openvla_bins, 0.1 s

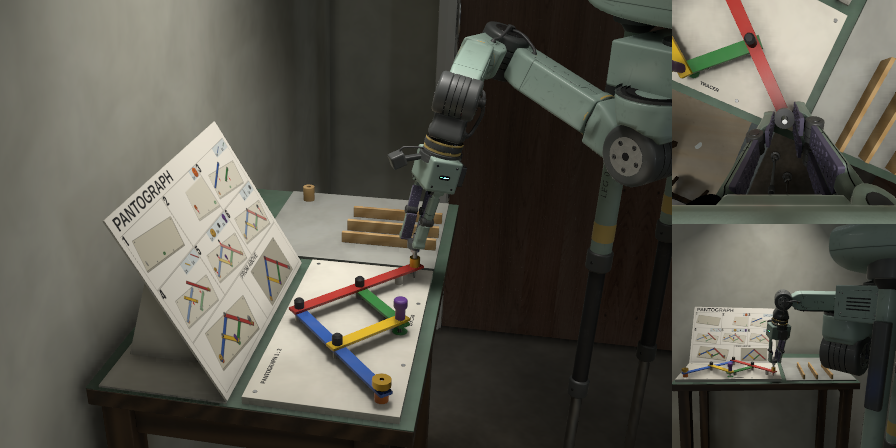R 139 18 1423, -23 90 36, -20 -41 89, 23. Base. Camera 706, 0 -91 -42

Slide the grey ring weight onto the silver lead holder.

128 128 128 128 128 128 0 128 128 128
